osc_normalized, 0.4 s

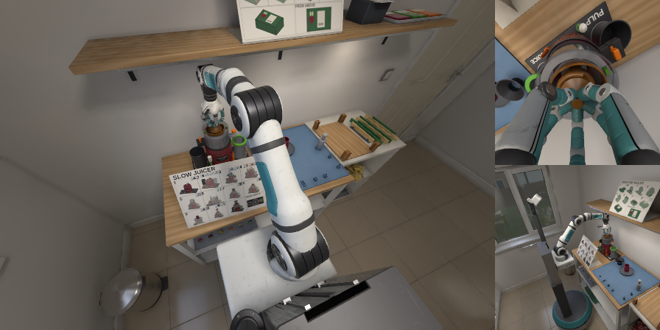R 733 84 309, 8 3 -100, 99 6 8, 10, tips 0 -14 144, 13 -5 145, 8 10 145, -8 10 144, -13 -4 144. Base. Head -20 52. Camera 15 162 856, 58 -21 -79, -34 -94 0

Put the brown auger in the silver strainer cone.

[0.030, -0.003, -0.070, -0.004, 0.096, 0.000, 0.62, 0.000, 0.000, 0.000, 0.000, 0.000, 0.000, 0.000, 0.000, 0.000, 0.000, 0.000, 0.000, 0.000, 0.000, 0.000, 0.000, 0.000, 0.000, 0.000, 0.000]
